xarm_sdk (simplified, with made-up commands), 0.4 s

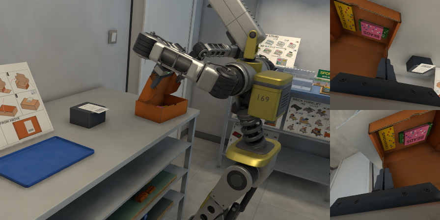R 463 -169 171, 52 -2 -85, 8 100 3, 2. L 467 45 172, 52 0 -85, -4 100 -2, 2. Base. Camera -392 1252 540, 52 -80 -31, -82 -57 10
right.set_servo_cartesian([462.9, -169.2, 171.1, 178.3, 31.5, 174.5])
right.set_gripper_position(14)
left.set_servo_cartesian([467.0, 44.6, 172.0, -178.5, 31.5, -176.8])
left.set_gripper_position(14)
base.move(0.0, 0.0, 0.0)

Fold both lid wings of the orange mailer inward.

right.set_servo_cartesian([442.9, -168.0, 149.5, 176.4, 43.6, 173.4])
right.set_gripper_position(0)
left.set_servo_cartesian([446.4, 44.7, 149.4, -177.0, 43.7, -176.0])
left.set_gripper_position(0)
